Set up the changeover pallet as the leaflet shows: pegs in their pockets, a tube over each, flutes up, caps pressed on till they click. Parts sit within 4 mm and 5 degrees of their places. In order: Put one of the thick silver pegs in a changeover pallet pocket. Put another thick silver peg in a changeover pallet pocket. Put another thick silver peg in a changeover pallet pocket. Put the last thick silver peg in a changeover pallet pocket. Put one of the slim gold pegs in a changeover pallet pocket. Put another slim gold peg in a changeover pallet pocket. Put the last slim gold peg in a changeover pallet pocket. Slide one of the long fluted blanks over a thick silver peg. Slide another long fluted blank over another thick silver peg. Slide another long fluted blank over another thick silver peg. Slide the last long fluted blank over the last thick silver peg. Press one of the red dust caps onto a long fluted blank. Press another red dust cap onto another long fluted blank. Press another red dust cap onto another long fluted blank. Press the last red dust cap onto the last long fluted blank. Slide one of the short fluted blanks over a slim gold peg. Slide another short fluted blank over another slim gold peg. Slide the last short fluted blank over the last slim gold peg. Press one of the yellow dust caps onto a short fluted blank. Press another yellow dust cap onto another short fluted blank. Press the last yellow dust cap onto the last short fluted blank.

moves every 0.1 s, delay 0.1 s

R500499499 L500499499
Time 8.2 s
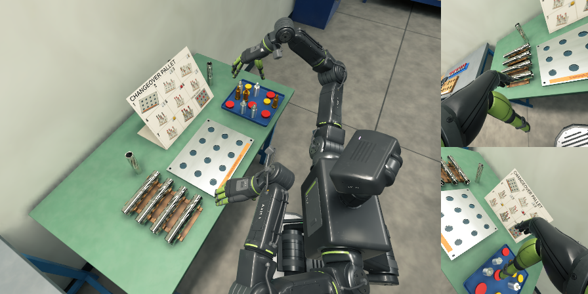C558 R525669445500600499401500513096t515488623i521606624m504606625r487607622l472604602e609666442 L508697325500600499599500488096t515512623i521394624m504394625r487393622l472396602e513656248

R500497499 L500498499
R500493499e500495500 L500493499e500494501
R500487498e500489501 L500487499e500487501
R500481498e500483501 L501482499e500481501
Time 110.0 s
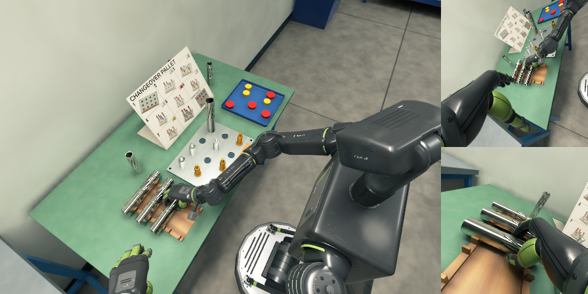C558 R446738333461591487418472549032t515523624i524571625m506570625r490542558l479539554e544697379 L453664260500600500525500403096t515512623i521394624m504394625r487393622l472396602e503648188

R502477500
R501459500i498481495r500501498l500501499
R501446501e489478509
R502440502501500500500e487473510
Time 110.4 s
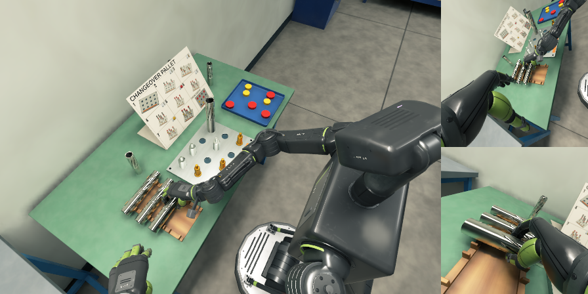C558 R446727333461591487418472550033t515522624i523571625m506569625r490543556l478541552e541692381 L453664260500600500525500403096t515512623i521394624m504394625r487393622l472396602e503648188

R503439504502499500500e488473508
R506444509505498499500e490472510
R510447516509498497500e492468514
R515459523513497496500e497473516
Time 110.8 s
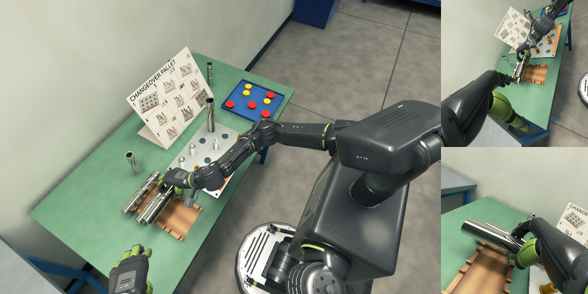C558 R448703336463593492416471546032t515522624i523571625m506569625r490543556l478541552e537679387 L453664260500600500526500403096t515512623i521394624m504394625r487393622l472396602e503648188

R518473526515496495500e502477518
R519485528517496495500e505480519
R519490528518495495500e506484517
R519493527517495494500e507486516
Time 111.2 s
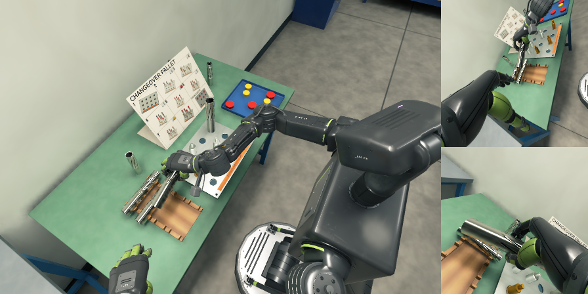C558 R455694348470594513412467534032t515522624i523571625m506569625r490543556l478541551e539671395 L453664260500600500525500403096t515512623i521394624m504394625r487393622l472396602e503648188

R519494527517496494500e508483517
R518494526517496495500
R518494526518496495500
R518494526518495495500
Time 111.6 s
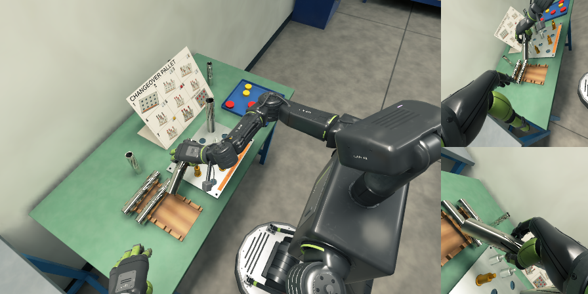C558 R463692361476590536407468519032t515522624i523571625m506569625r490543556l478541551e544665402 L453664260500600500525500403096t515512623i521394624m504394625r487393622l472396602e503648188

R518494526517495495500
R518495525517496494500
R518495525517496494500t502535487i498482495m500485494l500501499e511485513
R519496526517496495500e513487513
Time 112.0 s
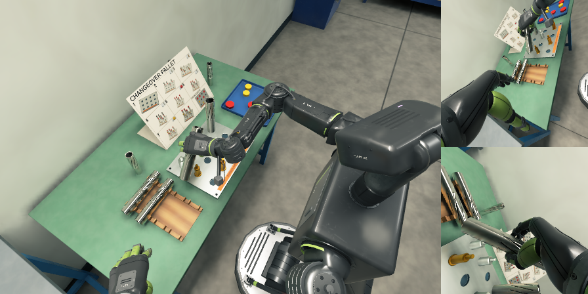C558 R471690373480579557404473504032t516522624i524571625m506569625r490543556l478541551e549659408 L453664260500600500525500403096t515512623i521394624m504394625r487393622l472396602e503648188

R519495526517496495500e514488513
R519495526517495495500e515489512
R519496527517495494500e516489512
R519496528517496494500e517489512
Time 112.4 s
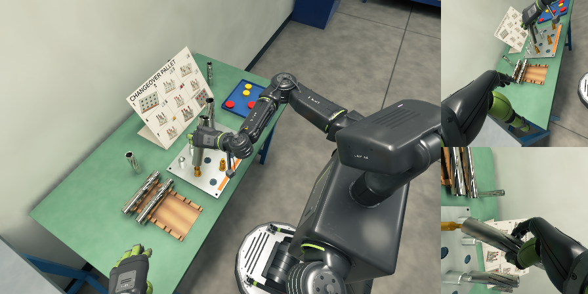C558 R478688385481563575402481491032t516522624i524571625m506569625r490543556l478542551e556654415 L453663260500600500525500403096t515512623i521394624m504394625r487393622l472396602e503648188

R520497528517496494500e520489514
R520495528517496495500
R521496529517496495500
R518500526515496496500
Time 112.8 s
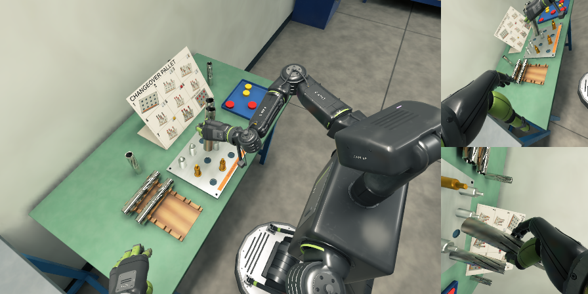C558 R486687398481543588402493482032t516523624i524571625m507569625r490543556l478542551e566651421 L453664260500600500526500403096t515512623i521394624m504394625r487393622l472396602e503649188

R513508519510497497500
R508509510506499498500
R504504503
hold
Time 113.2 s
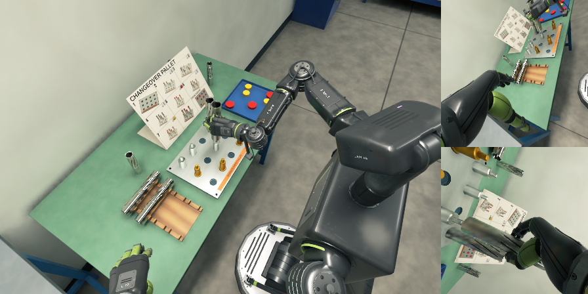C558 R491689406479531593402500478032t516523624i524571625m507569625r490543555l478542551e571652423 L453663260500600500526500403096t515512623i521394624m504394625r487393622l472396602e503649188

hold
R501499500
R500503500499500498500t500534488
R499509500499500497500e495499498
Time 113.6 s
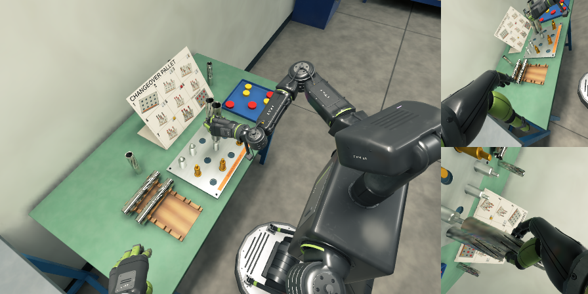C558 R490690405479531593402500478032t516523624i524571625m507569625r490543555l478542551e570652423 L453664260500600500526500403096t515512623i521394624m504394625r487393622l472396602e503649188

R499511500499500498500
R500510500
R502506500
hold
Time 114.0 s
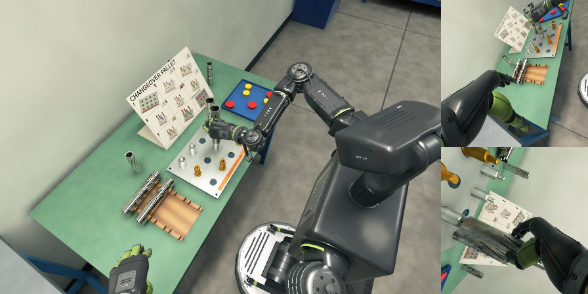C558 R490695406480533592402503478032t516523624i524571625m507569625r490543555l478542551e569654422 L453664260500600500526500403096t515512623i521394624m504394625r487393622l472396602e503649188

hold
hold
hold
R501499500501500500500
R501500500
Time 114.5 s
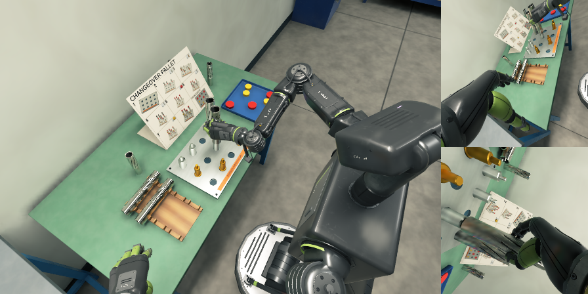C558 R490696406480533592402503478032t516523624i524571625m507569625r490543555l478542551e569654422 L453664260500600500525500403096t515512623i521394624m504394625r487393622l472396602e503649188

R502502500501500501500
R502502500
R502502499
R502502499
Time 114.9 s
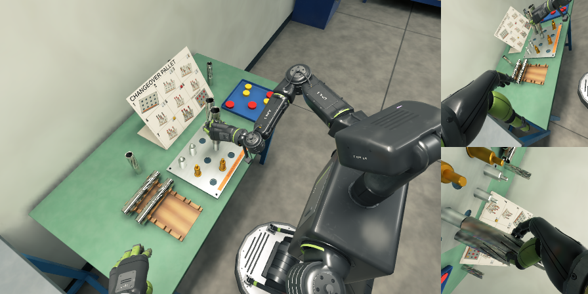C558 R490697406480531593402503478032t516523624i524571625m507569625r490543555l478542551e568655422 L453664260500600500526500403096t515512623i521394624m504394625r487393622l472396602e503649188

R502503500
R502502500
R501500500
hold
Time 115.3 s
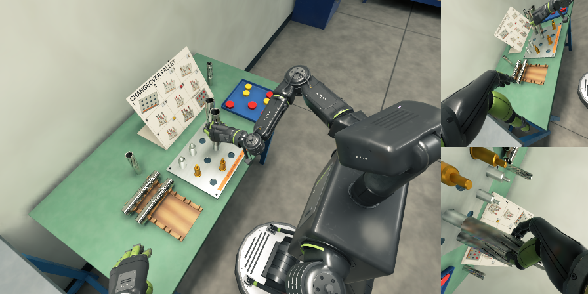C558 R490699405480532593402503478032t516523624i524571625m507569625r490543555l478542551e568656422 L453664260500600500526500403096t515512623i521394624m504394625r487393622l472396602e503649188

hold
R502498500
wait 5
R502507500
R502515500
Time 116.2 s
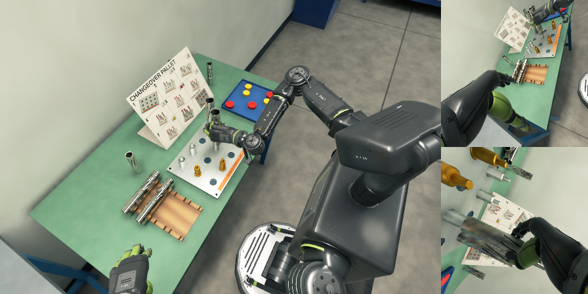C558 R490699405480531593402502478032t516523624i524571625m507569625r490543555l478542551e568657422 L453664260500600500526500403096t515512623i521394624m504394625r487393622l472396602e503649188

R502520500
R502518500e497509497
R502515500e497507497
R501509500e498505498
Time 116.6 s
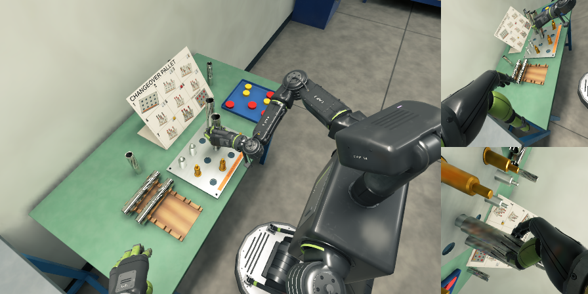C558 R490708406480531593402502478032t515523624i524571625m507569625r490543555l478542551e567661420 L453663260500600500525500403096t515512623i521394624m504394625r487393622l472396602e503648188

R502508499e499505499
R502504500e499503499
R502502500e499502499
hold
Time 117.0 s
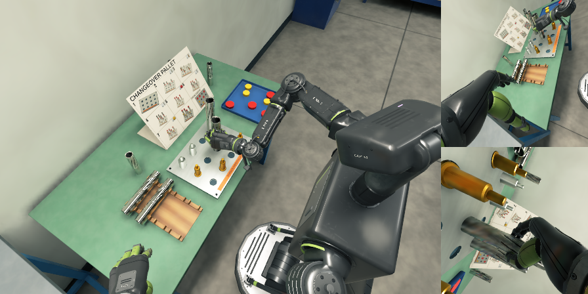C558 R490711406480531593402502478032t515523624i524571625m506569625r490543555l478542551e567663420 L453664260500600500525500403096t515512623i521394624m504394625r487393622l472396602e503648188

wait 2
Rt500518496i500491498m499493498
Rt501500500i501500500m500499500
Rt500498500i500502500m500502500
R501499501t500497500i499504500m501504500
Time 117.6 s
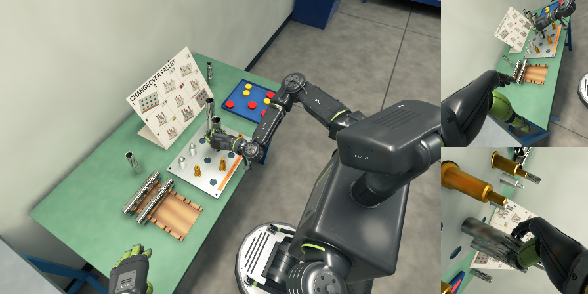C558 R490711405480531593402502478036t515520624i524572625m506570625r490543555l478542551e567663420 L453664260500600500526500403096t515512623i521394624m504394625r487393622l472396602e503648188

Rt500491500i499510500m500511500r500499502l500499501
Rt500491500m500510500r500498506l501497503
Rt500494500i500505500m500506500r500499504l500499504
R502490500t500499500r500497504l501498504
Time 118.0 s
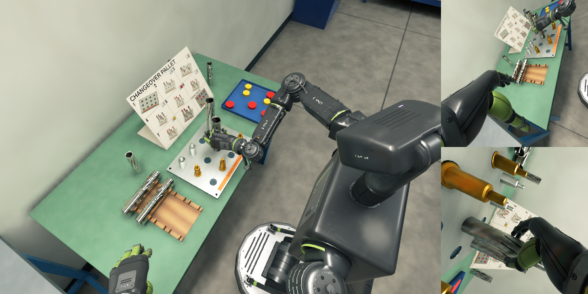C558 R490711405480531593402503478054t515512624i523581625m506580625r490541560l478540553e567663420 L453664260500600500525500403096t515512623i521394624m504394625r487393622l472396602e503648188

R501477500r500499506l501499506
R501463501t500501500r500499506e503478504
R501453501r500501506l500501503
R499447500499500501500r500500504l500500501
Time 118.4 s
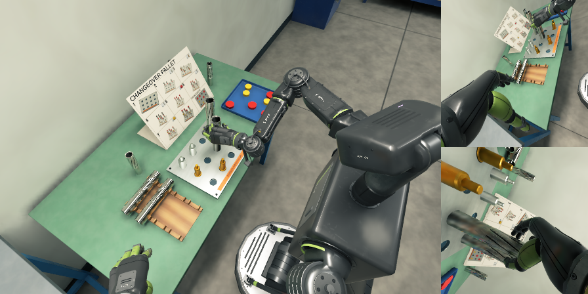C558 R490697405480531593403502478053t515513624i523581625m507580625r490540566l479539559e569655422 L453663260500600500525500403096t515512623i521394624m504394625r487393622l472396602e503648188

R496446499497501501500r500500502
R487456495493502502500r500500499e493477496
R476470489488503504500
R469485486485504505500
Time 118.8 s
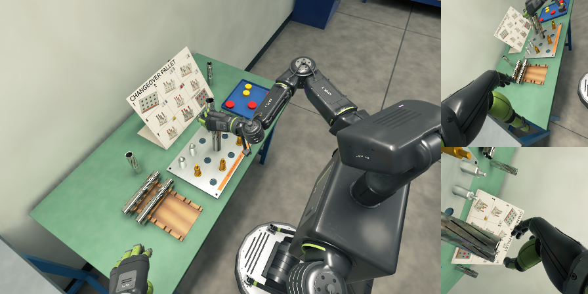C558 R484679403481541589402497481053t515513624i523581625m507580625r490540567l478539559e566646421 L453664260500600500526500403096t515512623i521394624m504394625r487393622l472396602e503648188

R467497486483505506500r500500499
R468503486483505506500
R469504487483505506500
R470503486483504506500e479508486
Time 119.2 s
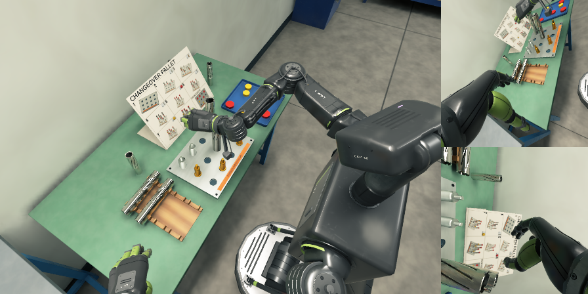C558 R469680396483561578402485491053t515513624i523581625m507580625r490540566l478539559e556649415 L453664260500600500525500403096t515512623i521394624m504394625r487393622l472396602e503648188

R471504485483504506500e479506485
R472504483483504506500
R474505482483504506500
R475504480483504507500
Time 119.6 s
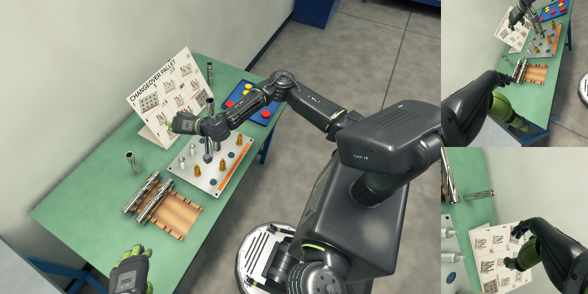C558 R456683388482578560403476502053t515513624i523581625m507580625r490540566l478539559e548653408 L453664260500600500526500403096t515512623i521394624m504394625r487393622l472396602e503648188

R477505479483504506500
R479505477483504506500
R482505476484505506500
R483504474484505506500e486508482
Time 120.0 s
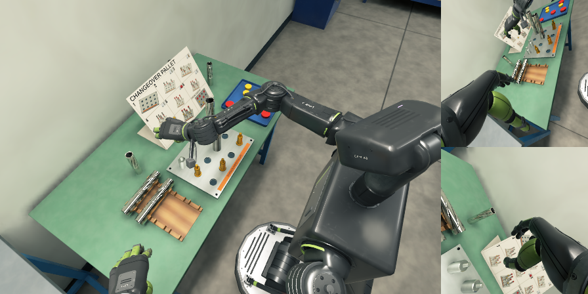C558 R446686377479589540406470516053t515513624i523581625m507580625r490540566l478539559e541658400 L453664260500600500525500403096t515512623i521394624m504394625r487393622l472396602e503648188

R484504473483504506500e488509483
R486505471483504506500e489511483
R488506470483505506500e490514482
R489505469483505506500e491513482
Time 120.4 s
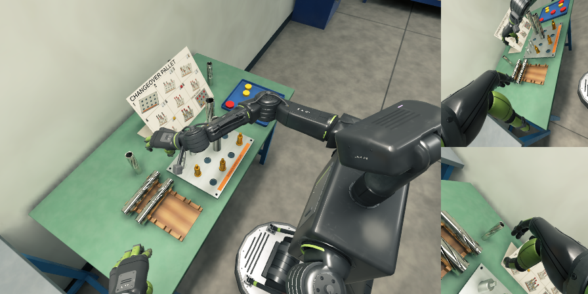C558 R438689363473595518410468531053t515513624i523581625m507580625r490540566l478539559e536663393 L453664260500600500525500403096t515512623i521394624m504394625r487393622l472396602e503648188

R490506469483504506500e492512483
R490513470483504506500
R490523470484504506500
R492534474486504505500
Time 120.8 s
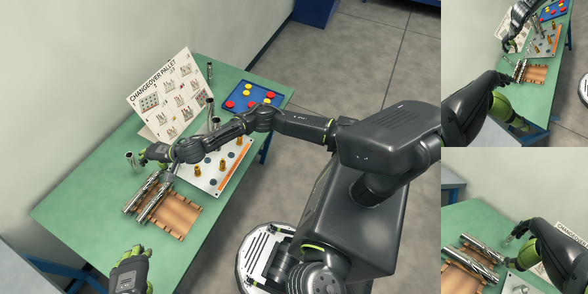C558 R433696349465594496415470544053t515513624i523581625m507580625r490540566l478539559e533670385 L453664260500600500526500403096t515512623i521394624m504394625r487393622l472396602e503648188

R494544481490503503500e500525483
R497550488494501502500e501515490
R500550495497500502500e500508494
R502544499e501509494
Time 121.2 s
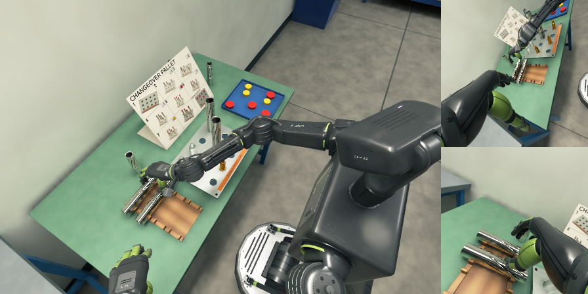C558 R430717343462592487417473549053t515513624i523581625m507580625r490540566l478539559e534678381 L453663260500600500525500403096t515512623i521394624m504394625r487393622l472396602e503648188

R502534500e501512492
R502521500
R502507500
hold
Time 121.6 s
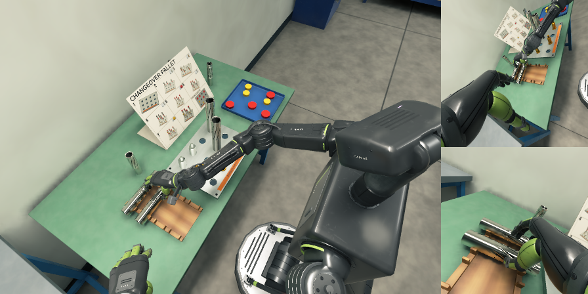C558 R430727342462591487417472549053t515513624i523581625m507580625r490540566l478539559e534682379 L453664260500600500526500403096t515512623i521394624m504394625r487393622l472396602e503648188

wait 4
R501498501
hold
R501498501
hold
hold
R502510500
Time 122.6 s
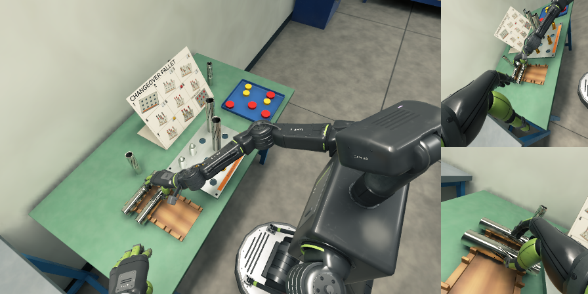C558 R430727343462591487417472549053t515513624i523581625m507580625r490540566l478539559e534682379 L453664260500600500525500403096t515512623i521394624m504394625r487393622l472396602e503648188

R502521499500501500500
R502525499
R502521499
R502512500
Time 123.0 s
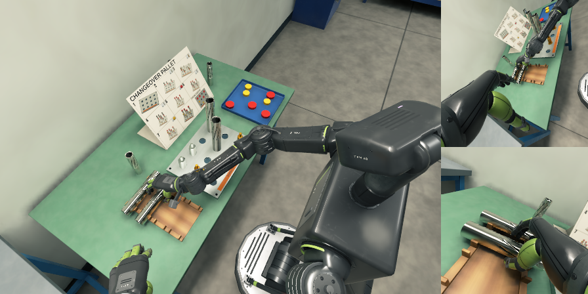C558 R430737342462592488418472550053t515513624i523581625m507580625r490540566l478539559e535686375 L453664260500600500525500403096t515512623i521394624m504394625r487393622l472396602e503648188

hold
R502502501499500500500
hold
hold
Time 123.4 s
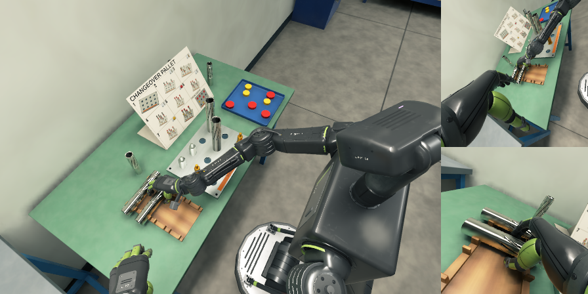C558 R430737342462591488418472549053t515513624i523581625m507580625r490541565l478539559e535687375 L453664260500600500526500403096t515512623i521394624m504394625r487393622l472396602e503648188

Rt500505500i500495500m500495500
hold
Rt500505500i500495500m500495500
Rt500504500i500495500m500495500
Rt500504500i500495500m500495500
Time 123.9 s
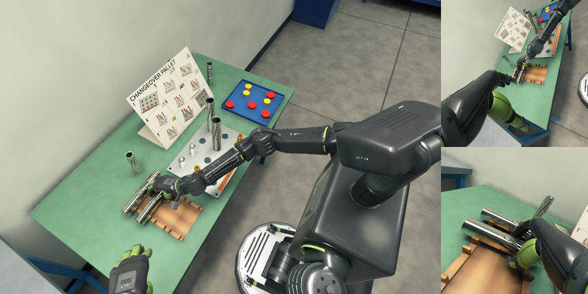C558 R430737342462592488418472549043t515517624i523576626m506575625r490541565l478539559e535687375 L453664260500600500526500403096t515512623i521394624m504394625r487393622l472396602e503648188

Rt500504500i500495500m500495500
Rt500504500i500499500m499500500
Rt501507499i500496499m500497499
Rt502520495i499490498m500491497r500500498l501501498
Rt503532489i499483495m500484494r500500497
Rt503534488i498482495m499484494r500500497l501501497
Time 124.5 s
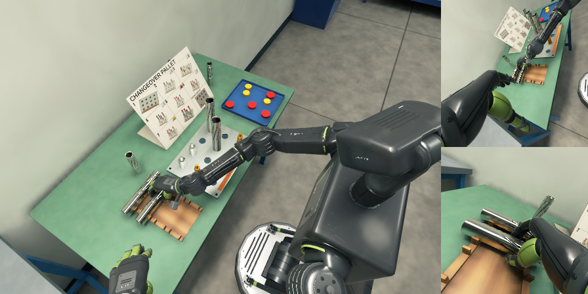C558 R430738342462592488418472549035t515522624i523572625m507571625r490541564l479539558e535687375 L453664260500600500525500403096t515512623i521394624m504394625r487393622l472396602e503648188

Rt503535488i498481495m499483494r500500497
Rl500500498
R502500500r500501497l500500498
Rl500500498
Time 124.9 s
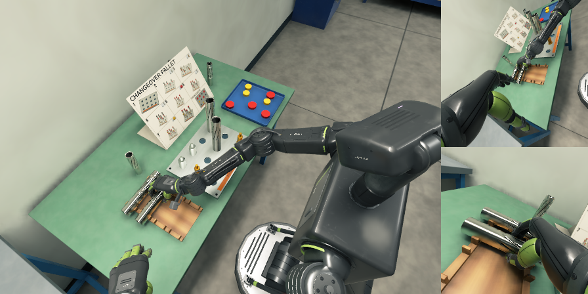C558 R430738343462591488418472550033t515522624i523571625m506569625r490541560l479540555e535687375 L453664260500600500525500403096t515512623i521394624m504394625r487393622l472396602e503648188

hold
R502497500r500501497l500501498
R502486500
R502471500e497486509
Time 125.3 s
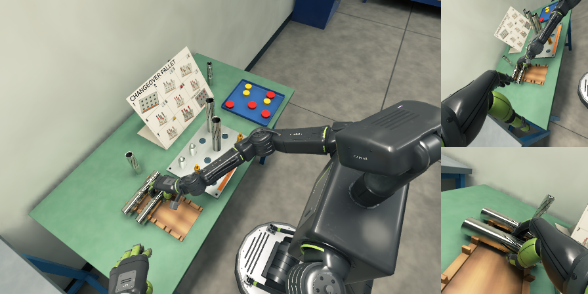C558 R430737343462592487418473550033t514522624i523571625m506569625r490543557l478541553e535686375 L453664260500600500525500403096t515512623i521394624m504394625r487393622l472396602e503648188

R501454500l500501498e494478512
R502445501e494476512
R502442503501500500500e493473510
R501442505503500499500e493470508
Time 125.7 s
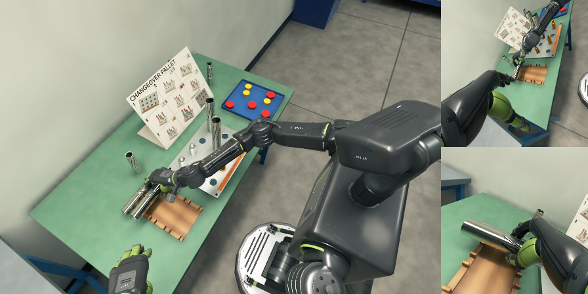C558 R431716343462592488418472550032t514522624i523570625m506569625r490543557l478542551e533677381 L453663260500600500525500403096t515512623i521394624m504394625r487393622l472396602e503648188

R500445511506499497500e492467506
R500450518509499495500e494467505
R501462523513499494500e494468502
R501474527515499493500
